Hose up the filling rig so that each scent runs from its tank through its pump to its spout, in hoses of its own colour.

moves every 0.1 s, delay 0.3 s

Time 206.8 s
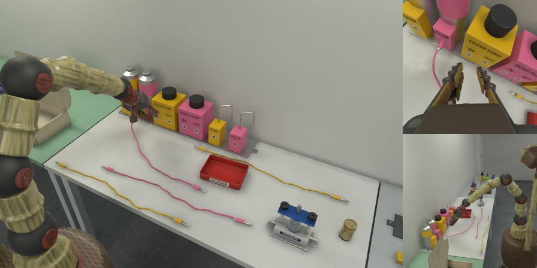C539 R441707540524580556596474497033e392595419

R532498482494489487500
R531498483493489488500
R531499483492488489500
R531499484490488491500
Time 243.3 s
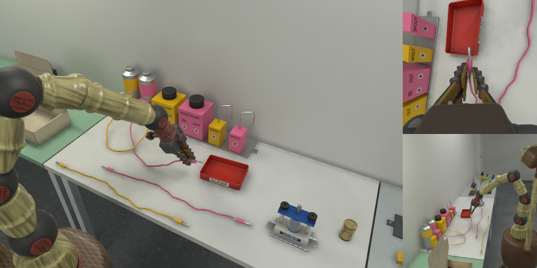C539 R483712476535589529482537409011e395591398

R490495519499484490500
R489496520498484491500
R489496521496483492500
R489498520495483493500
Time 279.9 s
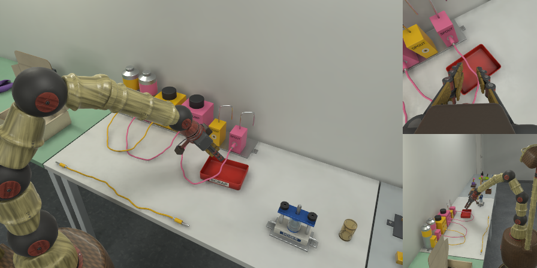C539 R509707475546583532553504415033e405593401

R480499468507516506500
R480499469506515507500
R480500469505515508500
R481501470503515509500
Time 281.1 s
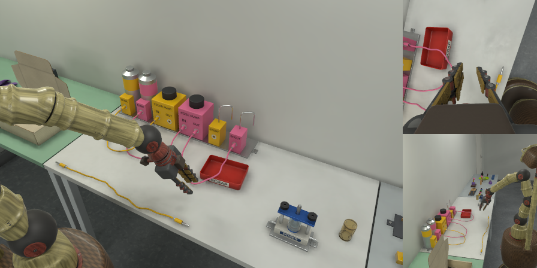C539 R485709438538591518482527405033e382588384

R488506481493510513500
R489508483494510511500
R491512487495508509500
R493513490496506506500
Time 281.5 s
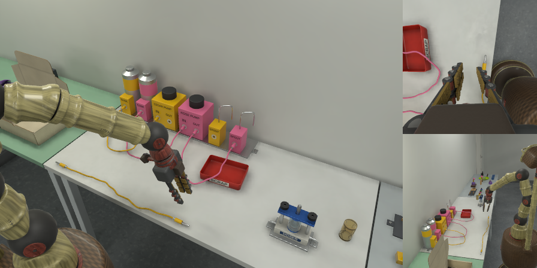C539 R479711429522597506461514409033e385588385

R496508494497503503500
hold
hold
hold
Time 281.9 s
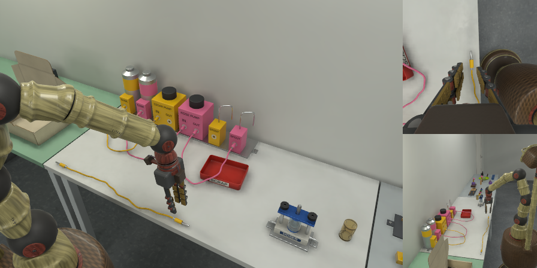C539 R475716424509600497449502414033e391588388

R497509501
R494519503
R493525504
R494526503500499500500
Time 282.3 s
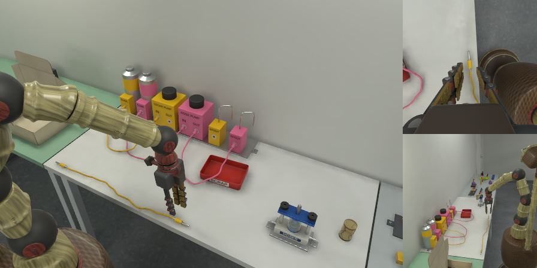C539 R475717423508600496448500414033e392588388

R496524501
R498520500
R500514500
R499510499
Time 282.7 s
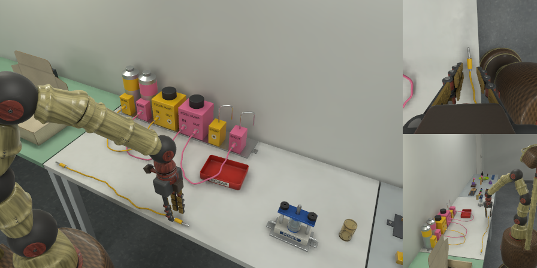C539 R472729425507600495449500414033e396590391

R499504499
R498503498500500500467
hold
hold
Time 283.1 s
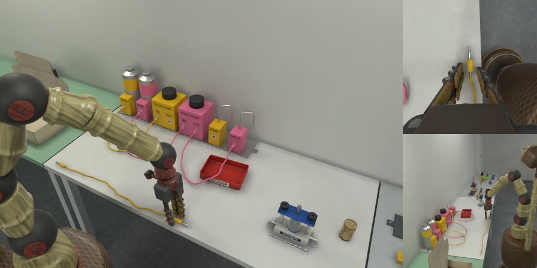C539 R473734425508600496449501414033e400592393

hold
hold
R498503498
hold
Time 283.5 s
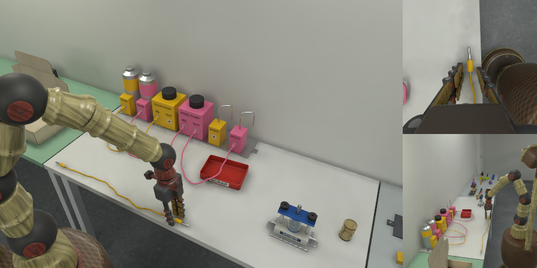C539 R473734425508600497449501414032e400592393

hold
hold
hold
hold
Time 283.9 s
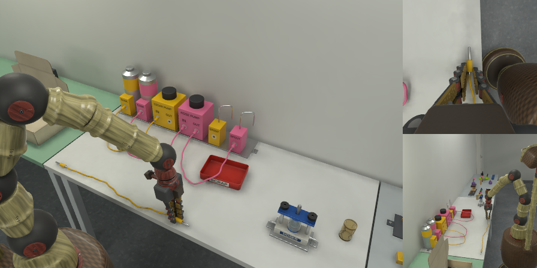C539 R473734426508600497449502414013e400592393

hold
hold
Re509497506
hold
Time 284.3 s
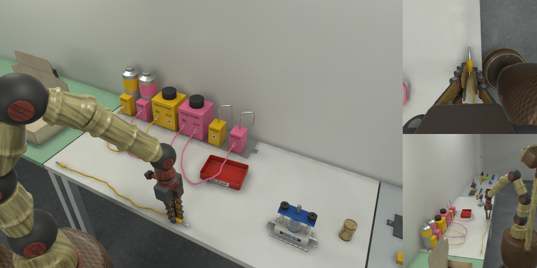C539 R473734425508600497449501414012e400592393

hold
hold
R498492499
R499480500500498499500
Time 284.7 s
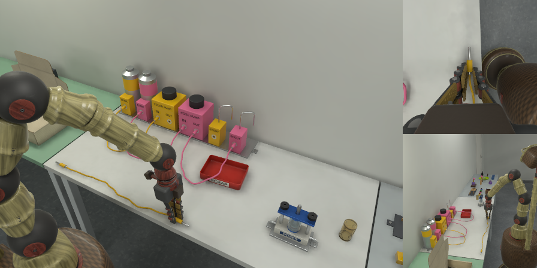C539 R473734425508600497449501414012e401591393

R502468505503495496500
R502463510505493493500
R504467515506491491500
R505474518506489489500
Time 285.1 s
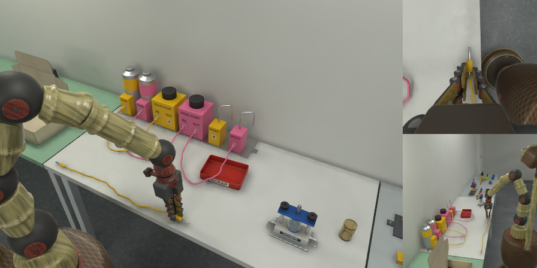C539 R473729426509600497451502413012e398590392

R507480518506488488500
R506484518507488488500
R506487518506488488500
R507488520505488487500
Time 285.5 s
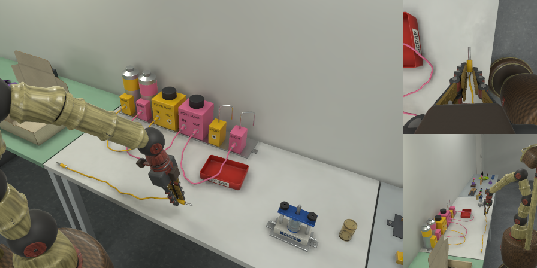C539 R475717433523597508465516408012e386588386

R507490522504487488500
R507491523502486489500e501498501
R508492525500485489500
R508493526499484490500
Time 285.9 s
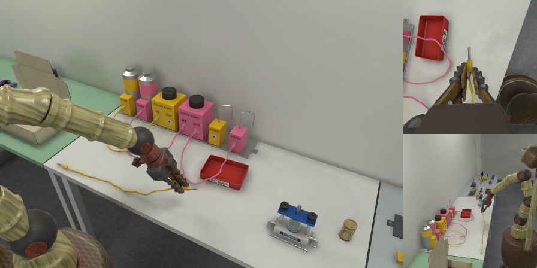C539 R478711441538590521487527405012e380588383

R508495527498484491500
R508495528497484492500
R508497528495484494500
R509498529494484495500
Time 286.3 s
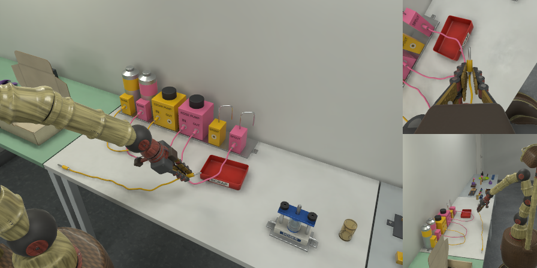C539 R482709452546584530513527404012e381587384

R509499529493484496500
R508500528493484497500
R507501527492484498500
R506503526491484499500
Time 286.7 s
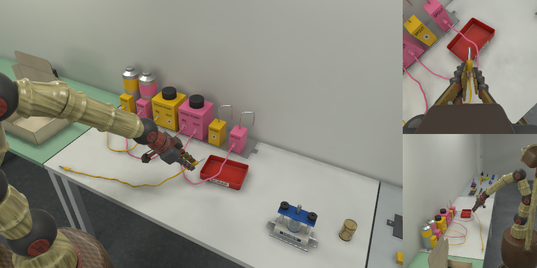C539 R486708465545583533538516409012e387588389

R506505525490485501500
R507506524490486503500
R506506522490486505500
R505508520490487506500
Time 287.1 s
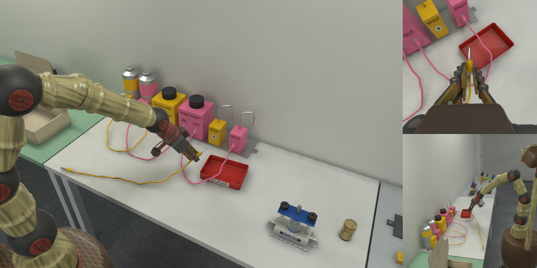C539 R489710476540586532556505417012e396589397

R505508519490488507500
R505509519490488508500
R507510521490488508500
R508511523491488508500
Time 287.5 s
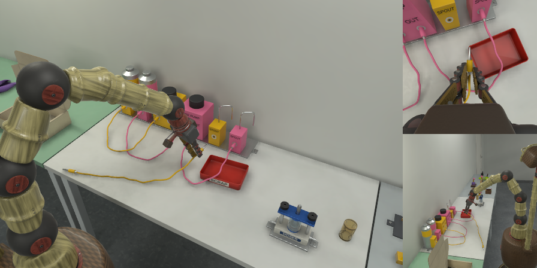C539 R492714487526594524574497432012e407593408

R509511524492490508500
R509510523494492506500
R509507520497495504500
R507504516499497502500
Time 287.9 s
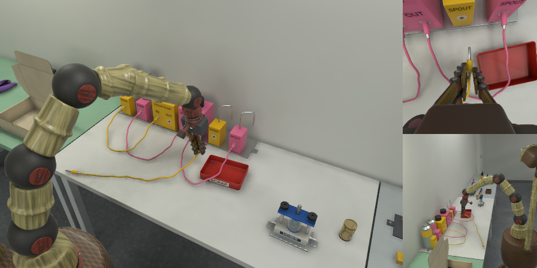C539 R495719497510599512585498447012e419601421

R503501509500499500500
R500499503
hold
hold
